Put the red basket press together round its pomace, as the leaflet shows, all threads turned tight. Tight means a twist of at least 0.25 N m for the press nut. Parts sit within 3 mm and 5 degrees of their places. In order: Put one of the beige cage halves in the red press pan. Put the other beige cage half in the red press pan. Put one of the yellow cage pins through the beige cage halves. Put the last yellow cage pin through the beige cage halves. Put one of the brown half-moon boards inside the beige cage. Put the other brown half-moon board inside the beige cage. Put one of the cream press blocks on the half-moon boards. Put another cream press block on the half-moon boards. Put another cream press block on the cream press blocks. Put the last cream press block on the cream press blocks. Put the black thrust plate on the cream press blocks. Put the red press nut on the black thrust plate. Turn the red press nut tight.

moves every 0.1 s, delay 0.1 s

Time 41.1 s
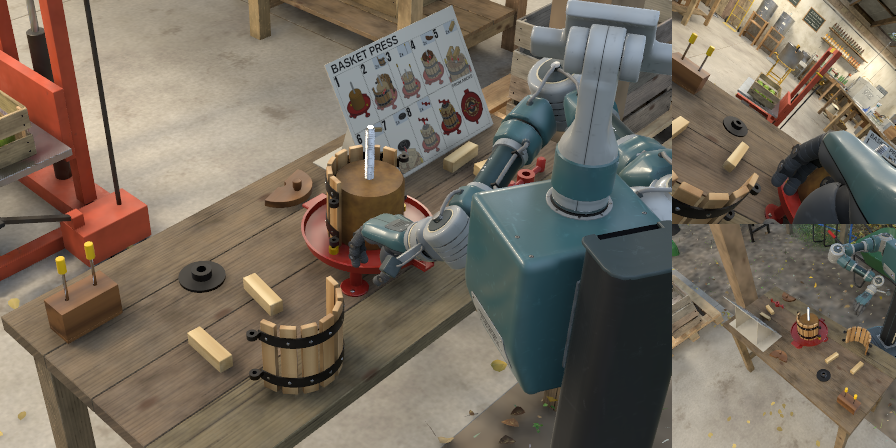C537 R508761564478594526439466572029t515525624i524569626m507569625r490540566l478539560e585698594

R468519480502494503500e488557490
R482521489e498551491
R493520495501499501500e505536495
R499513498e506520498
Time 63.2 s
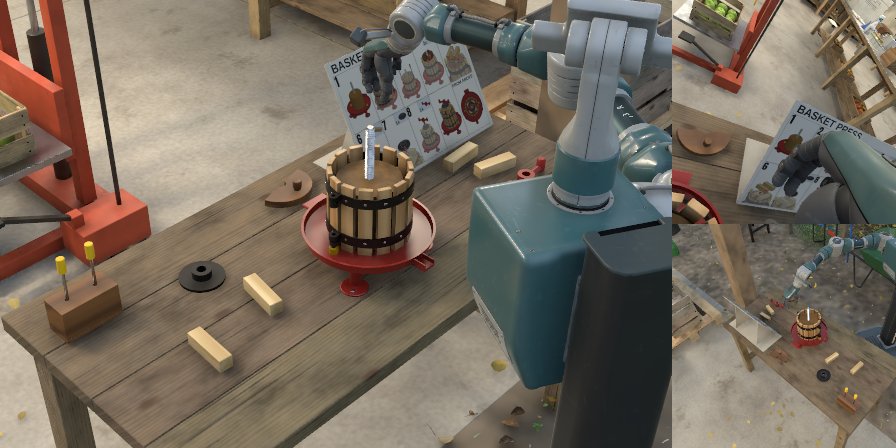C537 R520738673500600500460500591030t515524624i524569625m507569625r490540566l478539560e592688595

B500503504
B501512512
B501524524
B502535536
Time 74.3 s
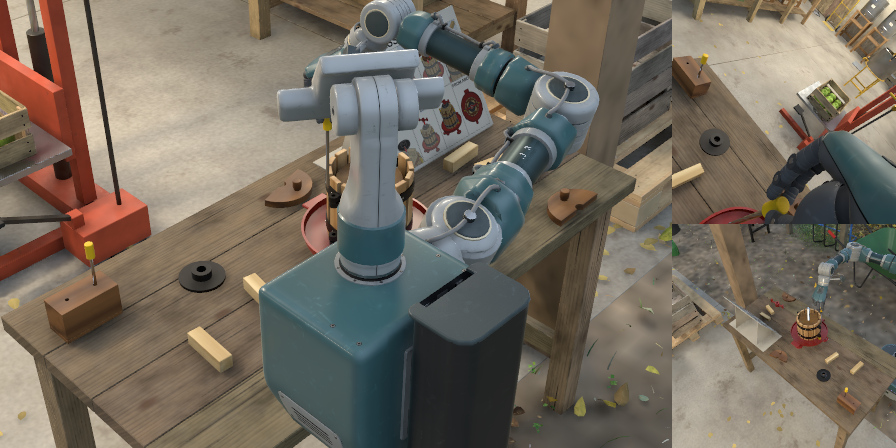C537 R496725629499600499410500544008t515533624i524554625m506558625r490543557l479541552e580692569

R504510502
R501506499
hold
R500499498
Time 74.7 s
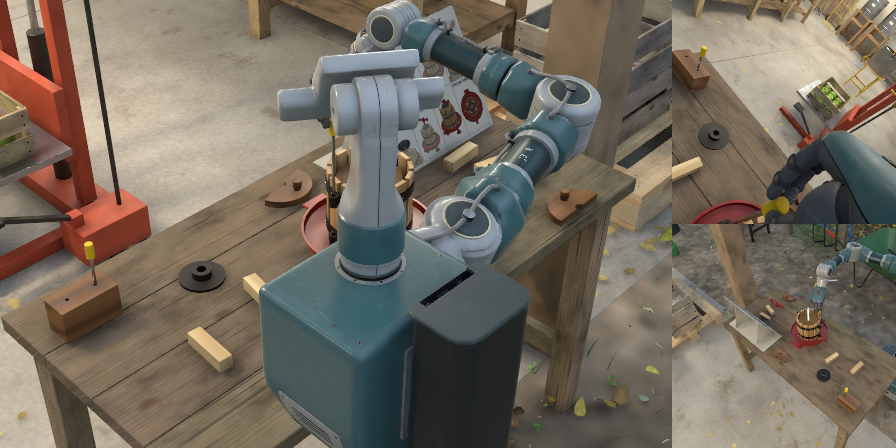C537 R497729630499600499410500544008t515533624i524554625m506558625r490543557l479541552e581693568

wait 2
R500500498
R500501497
R500503497
R500504498
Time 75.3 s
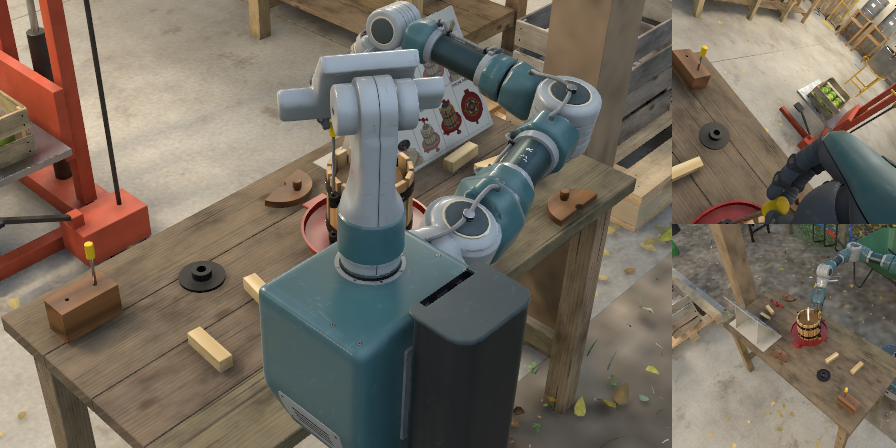C537 R498729630499600499410500544008t515533624i524554625m506558625r490543557l479541552e581693568

R500505499
R500505498
R500506498
R500506498
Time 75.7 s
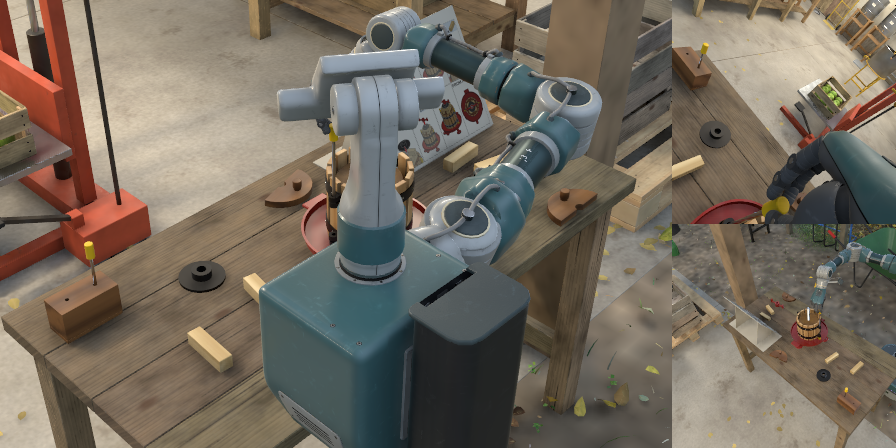C537 R498732630499600499410500544008t515533624i524554625m506558625r490543557l479541552e581694568

R500504498
hold
hold
hold
R500504498
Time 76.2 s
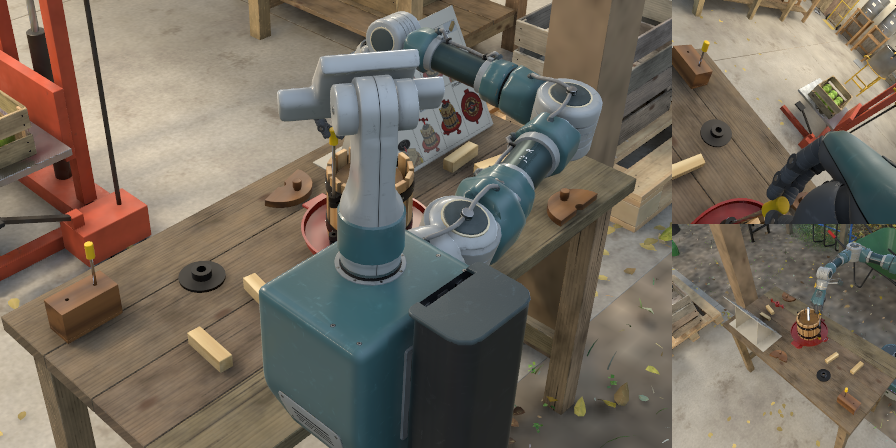C537 R498734630499600500410500544008t515533624i524554625m506558625r490543557l479541552e581694568

R500511498
R500517498
R500521498
R500525498t499506499m500496499r500499501l500499501
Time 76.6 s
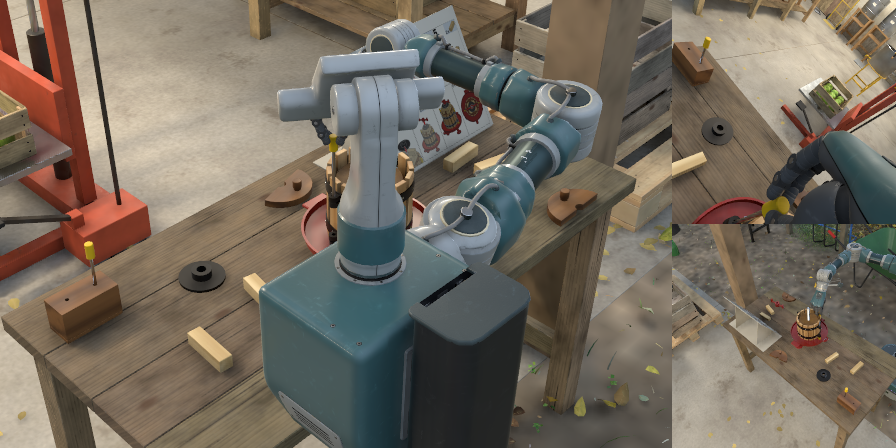C537 R498738630499600499410500544008t515533624i524554625m506558625r490543557l479541552e582695567

R500528498
R500524499
R500518499
R500514498
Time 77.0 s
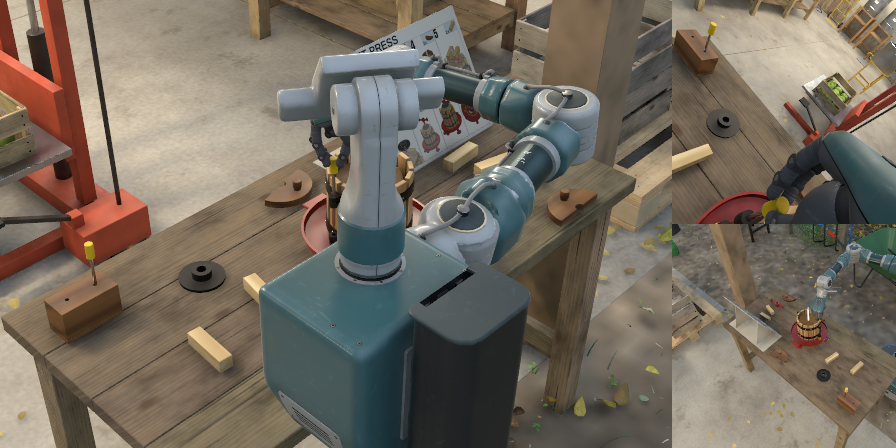C537 R498748630500600499410500544008t514533625i524554625m506558625r490542558l478541553e582697567

R500512498
R499512498
R499512498
R499512498
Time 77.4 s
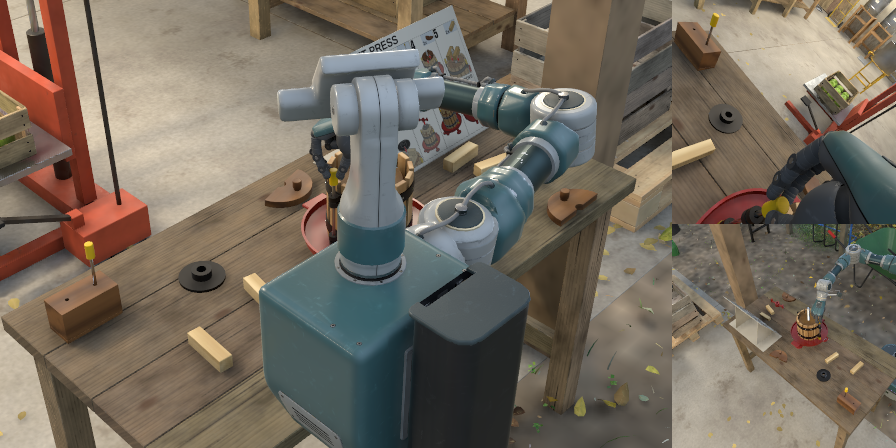C537 R497756630500600500410500545008t514533625i524554625m506558625r490542558l478540553e581697568

R499510498
R500509498
R500507498
R500504498
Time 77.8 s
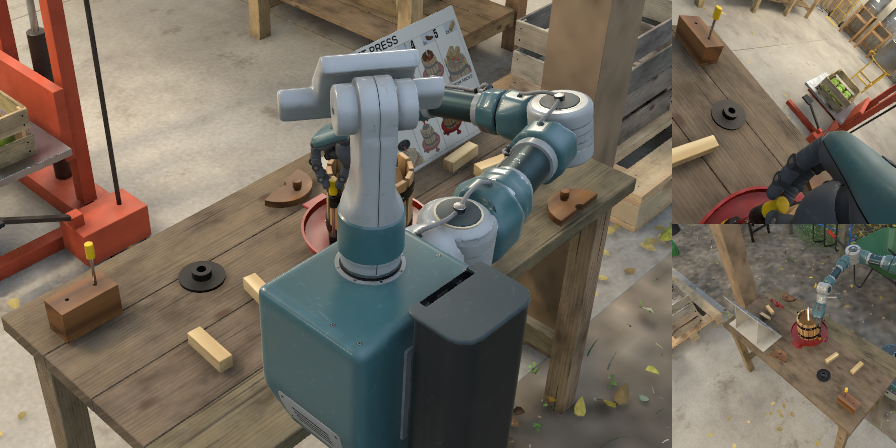C537 R497760630500600500410500545008t514533625i524554625m506558625r490542558l478540553e581698568

Re497497502
hold
hold
hold
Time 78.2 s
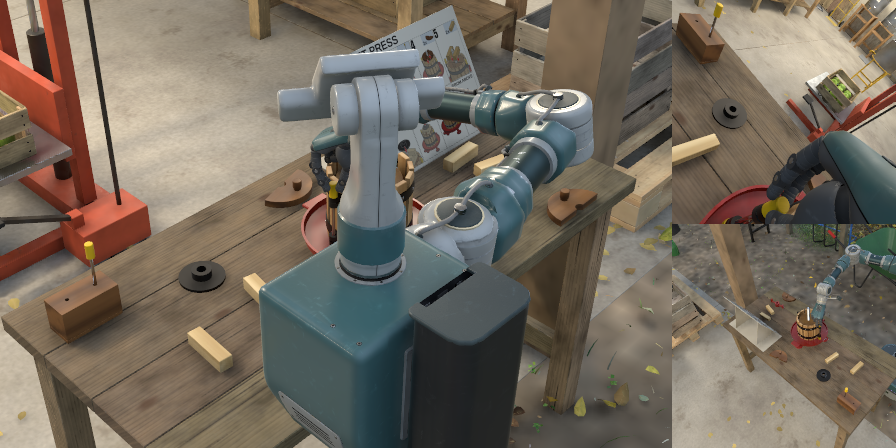C537 R497762630500600500410500545008t514533625i524554625m506558625r490542558l478540553e581698568

hold
hold
hold
hold
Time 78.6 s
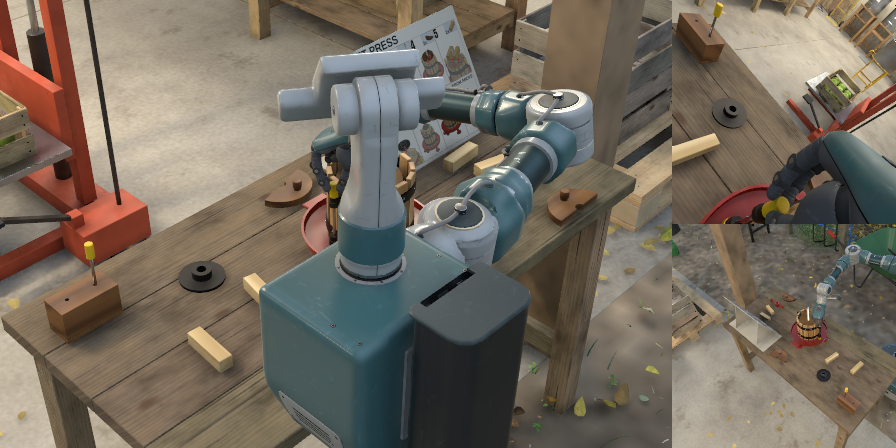C537 R497762630500600500411500545008t514533625i524554625m506558625r490542558l478540553e581698568

hold
hold
hold
Rt501505499
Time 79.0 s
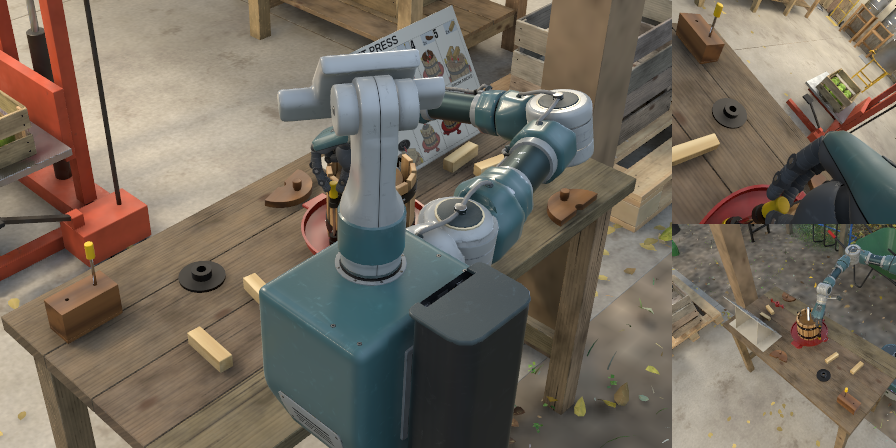C537 R497762630500600500410500545008t514533625i524554625m506558625r490542558l478540553e581698568

Rt500502500i500499500m500499500
Rt500499500i500501500m500501500
Rt500499500i500502500m500502500
Rt500498500i500503500m500502500
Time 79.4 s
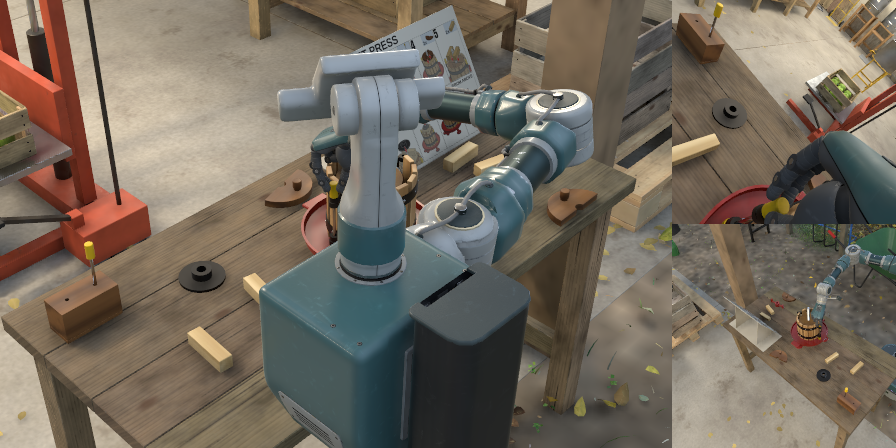C537 R497762630500600500410500545010t514531625i524554625m506558626r490542558l478540553e581698568

Rt500498500i500503500m500503500
Rt500495499i500507500m500505500r500500501l500500501
Rt501497499i500508500r500500502l500500503
Rt501500500
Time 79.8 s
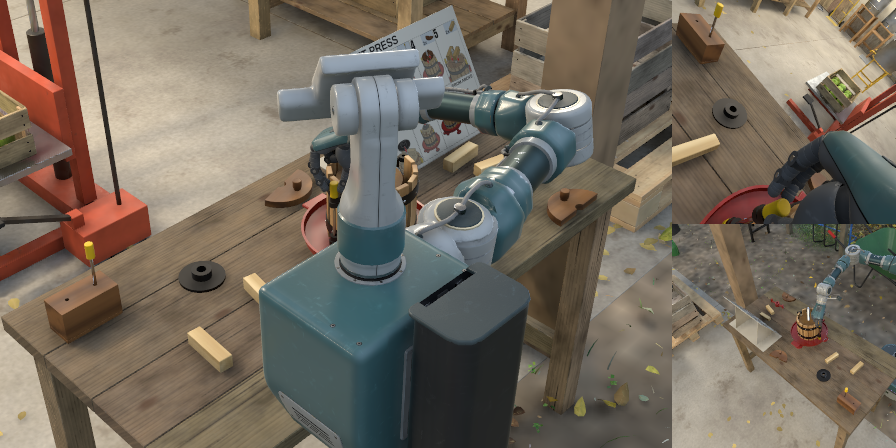C537 R497762630500600500410500545015t514529625i524557625m506561626r490542558l478540553e581698568

Rr500500502l500500503
R500498499t500502500r500500502
R500493499
R500486498r500500502l501500501
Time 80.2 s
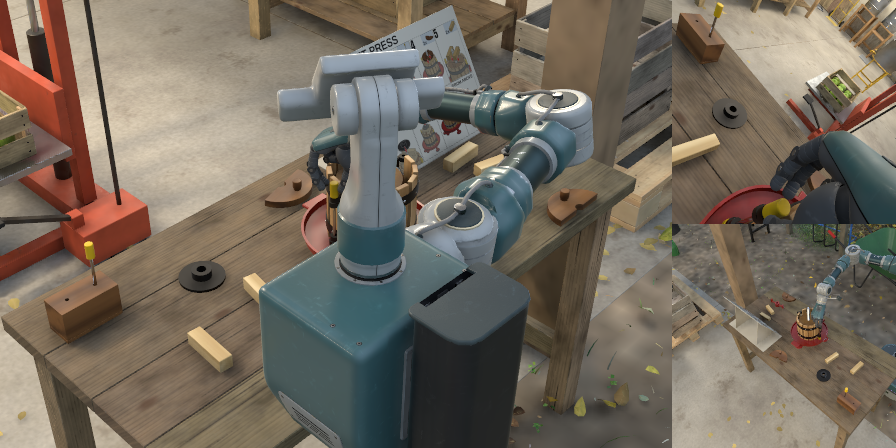C537 R497762630500600500410500545021t515528625i524564625m506565626r490541561l478540557e581698568

R500480498r500500502
R500477498r500500502l500500501
R499477499r500500502l500499501
R500481499
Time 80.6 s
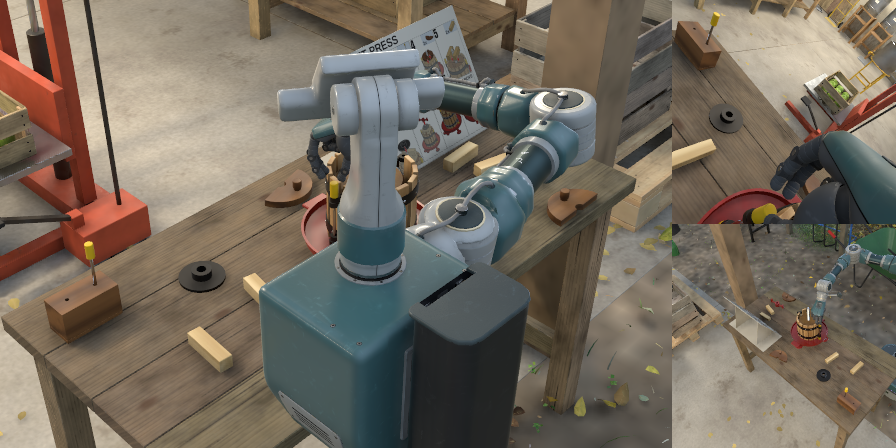C537 R497755630499600500410500545021t515529624i524564625m506565626r490541564l478540558e582697568

R500489499r500499501
Rr500499501l501500501
hold
hold
